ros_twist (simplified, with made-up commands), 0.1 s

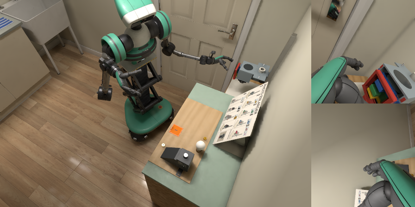R 474 -303 1317, 75 65 16, 64 -63 -43, 96, tips 15 -12 123, 21 106 124, 4 106 125, -13 107 122, -28 104 102. L 478 557 901, 88 31 -35, 33 -94 0, 96, tips 15 13 123, 23 -106 124, 6 -106 125, -10 -40 66, -22 -39 59. Base. Camera 1075 -643 2064, -48 35 -81, 63 77 -4

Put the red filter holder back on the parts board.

right_twist: {linear: {x: 0.000, y: 0.000, z: 0.000}, angular: {x: 0.00, y: 0.00, z: 0.00}}
right_gripper: {position: 0.096}
right_thumb: {thumb_x: 0.000, thumb_y: 0.000, thumb_z: 0.000}
right_index: {index_x: 0.000, index_y: 0.000, index_z: 0.000}
right_middle: {middle_x: 0.000, middle_y: 0.000, middle_z: 0.000}
right_ring: {ring_x: 0.000, ring_y: 0.000, ring_z: 0.000}
right_little: {little_x: 0.000, little_y: 0.000, little_z: 0.000}
left_twist: {linear: {x: 0.072, y: 0.026, z: -0.056}, angular: {x: -0.02, y: 0.09, z: 0.01}}
left_gripper: {position: 0.096}
left_thumb: {thumb_x: 0.000, thumb_y: 0.000, thumb_z: 0.000}
left_index: {index_x: 0.000, index_y: 0.000, index_z: 0.000}
left_middle: {middle_x: 0.000, middle_y: 0.000, middle_z: 0.000}
left_ring: {ring_x: 0.000, ring_y: 0.000, ring_z: 0.000}
left_little: {little_x: 0.000, little_y: 0.000, little_z: 0.000}
cmd_vel: {linear: {x: 0.000, y: 0.000}, angular: {z: 0.00}}
